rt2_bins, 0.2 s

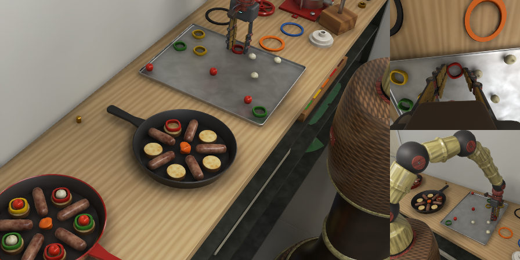R 467 -503 29, 0 1 -100, -86 51 0, 45. Base. Camera 621 1237 1226, -1 -73 -68, -100 -5 7

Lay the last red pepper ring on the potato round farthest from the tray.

0 128 128 137 128 128 128 174 128 128 128
